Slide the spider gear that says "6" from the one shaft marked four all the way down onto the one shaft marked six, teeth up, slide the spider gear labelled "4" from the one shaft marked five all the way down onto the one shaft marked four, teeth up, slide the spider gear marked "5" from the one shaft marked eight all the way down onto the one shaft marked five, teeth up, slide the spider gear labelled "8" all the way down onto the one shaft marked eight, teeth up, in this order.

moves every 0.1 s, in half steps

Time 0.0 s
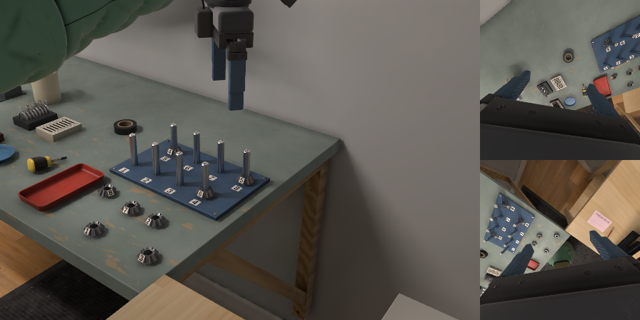C529 R495572432500600500523500403110e427536328 L424573583500600500523500403110e300510606

R497500497500500500460 L497500497
R497506503502498499460
R495516512500496497460
R491534532502494496475 L499500498
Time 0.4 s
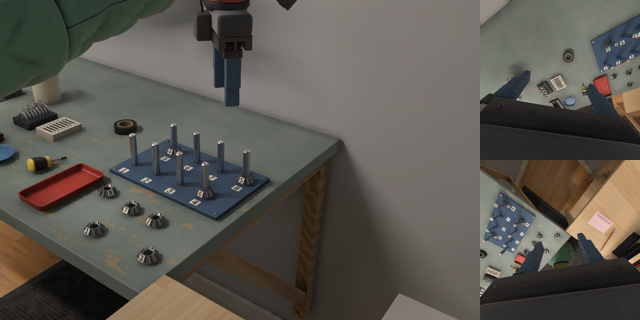C529 R495574434501600500525500403059e427537328 L424573583500600500523500403110e300510606

R487552554503490492500
R484568567506486489500
R482576577507484486500e521524532
R482576580507484486500e522524537
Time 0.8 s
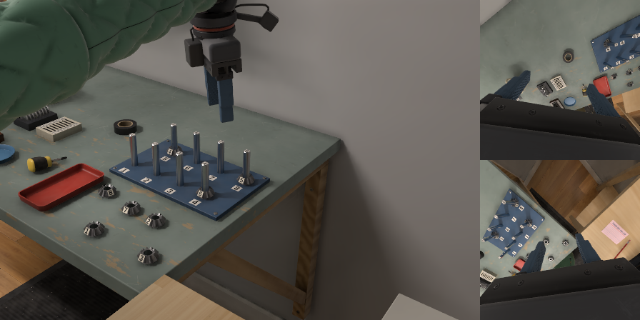C529 R492588448509600504534501406060e431542332 L424573583500600500523500403110e300510606

R481578581505482488500e523524541
R481580581508482488500e523528541
R481580581508482488500
R482578580508484488500
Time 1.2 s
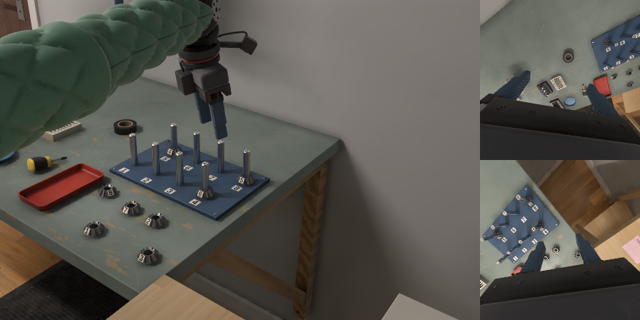C529 R489604465516598510546501411060e435547341 L424573583500600500523500403110e300510606

R481576578505484488500
R481578578507484486500
R479580579507482486500
R483588568506484489500e518538548
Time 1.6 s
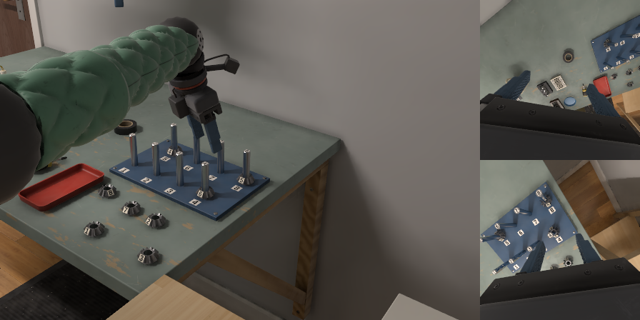C529 R485620482523596516556500417060e440554351 L424573583500600500523500403110e300509606

R488594550506490492500e516540539
R493602528503494495500e514546528
R497600508e512550516
R499592498e509548511
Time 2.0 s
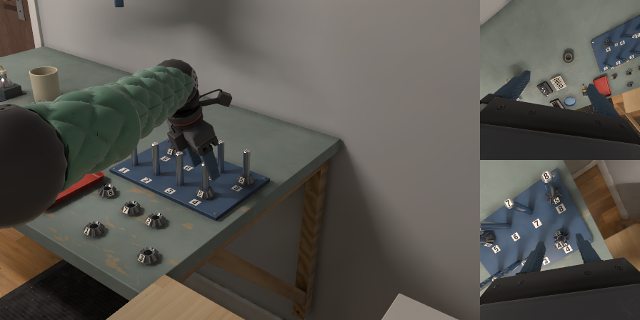C529 R484641487525595518559499420060e443563357 L424573583500600500523500403110e300509606

R497574497e507538508
R499552498e504526505
R499530498e502514506
R499516498
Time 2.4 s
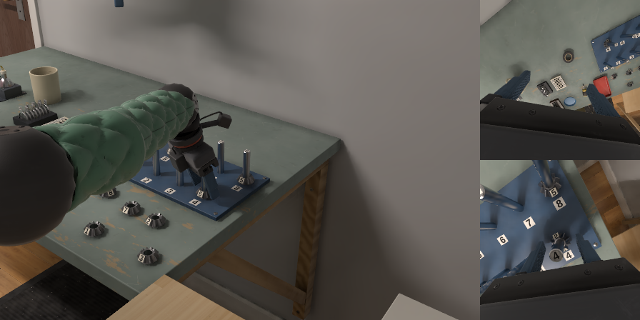C529 R484650488526595518559500419060e444569358 L424573583500600500523500403110e300509606

R497508497
hold
hold
R499500498
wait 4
R497500497
hold
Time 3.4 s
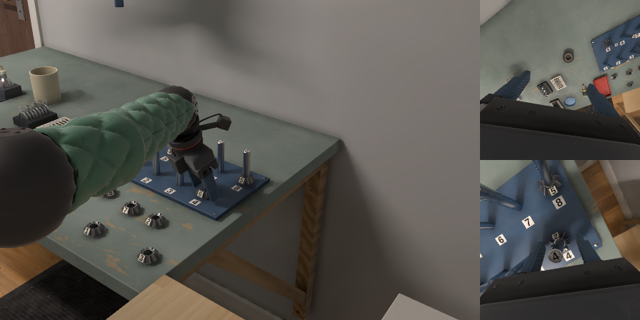C529 R484651487526595518559500419060e444570358 L424573583500600500523500403110e300509606

hold
R497502497
R497506497
R499510498500502500460
R499508498500502500460
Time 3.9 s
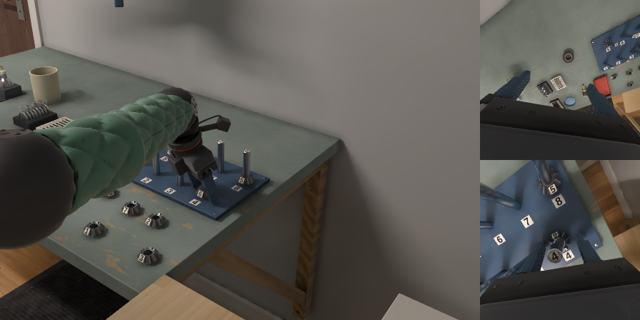C529 R484652487526595518559499419054e444570358 L424573583500600500523500403110e300509606

R499504498500500500460
R500500497500500500490
R500500497501500502490
R500500497500500500490
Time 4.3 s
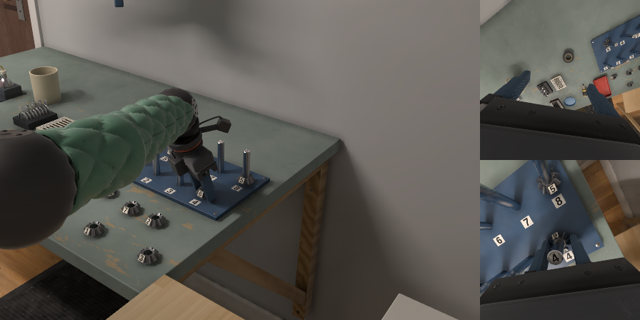C529 R484652487525595518559500419039e444570358 L424573583500600500523500403110e300509606

hold
hold
hold
hold
R500488497502500499500
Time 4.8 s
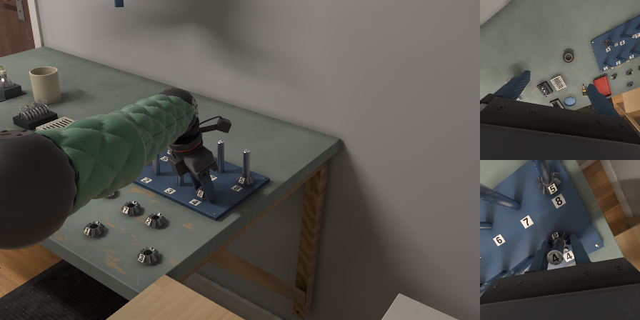C529 R484652487525595518559500419039e444570358 L424573583500600500523500403110e300509606

R500472497
R500450497
R499434496
R499424496
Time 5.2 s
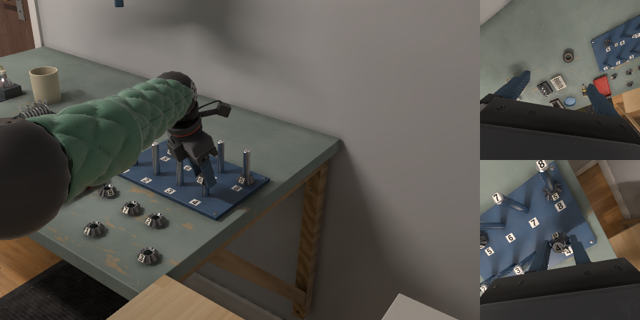C529 R484642487526595519559500419039e443566357 L424573583500600500523500403110e300509606

R499422498
R498422501e493456504
R497428508
R492448534500496500500
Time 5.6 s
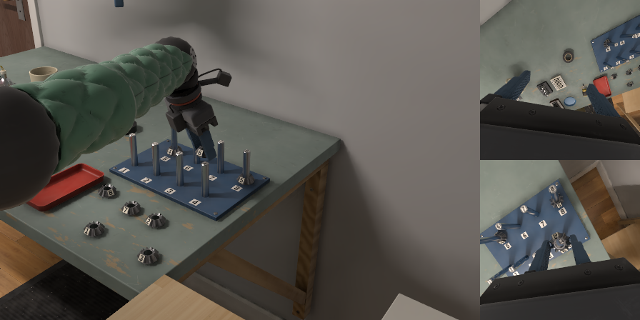C529 R484627489526595519559500419039e442558357 L424573583500600500523500403110e300510606

R485474559500492500500
R479492585500488500500
R478500596500488500500
R477504601500488500500e505504600
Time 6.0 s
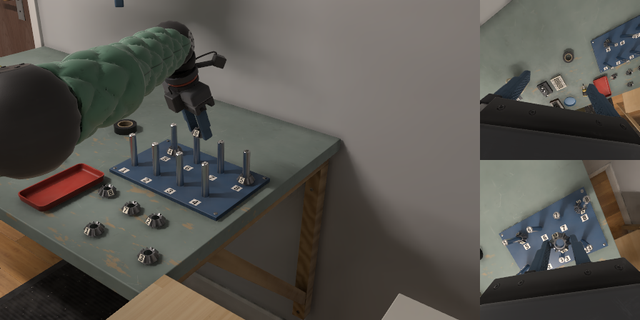C529 R480625507523595520565500424039e443558371 L424573583500600500523500403110e300509606

R479504591500488500500e501504589
R481504573502490499500
R487508554502492499500
R491514535
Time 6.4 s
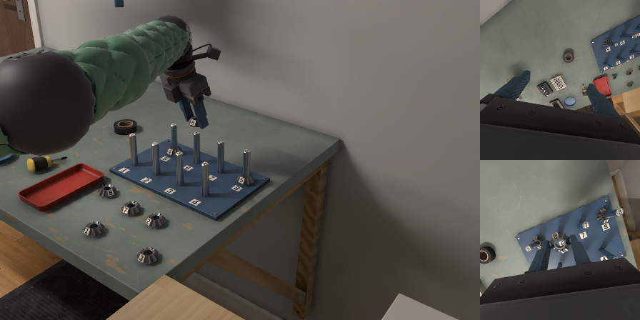C529 R477626522522595521570500429039e443559385 L424573583500600500523500403110e300509606

R495522518
R497522505
R500518500
R499510498
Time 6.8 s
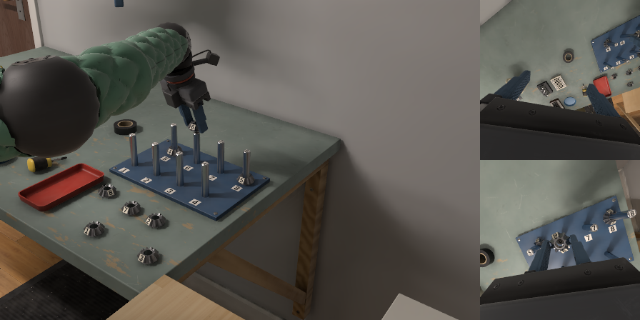C529 R477631523522595522570500429039e443561388 L424573583500600500523500403110e300509606

hold
hold
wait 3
R499500496
hold
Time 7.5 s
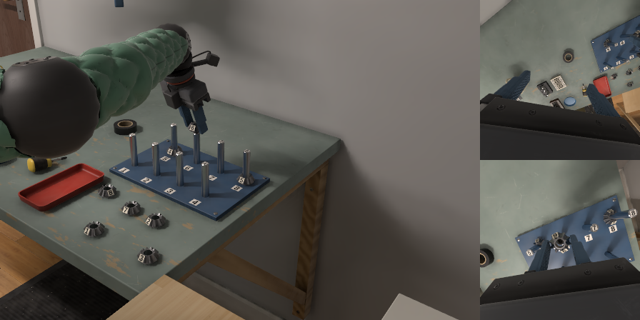C529 R477631523522595522570500429039e443562388 L424573583500600500523500403110e300509606

hold
hold
R499504498
R497510500
R496514498
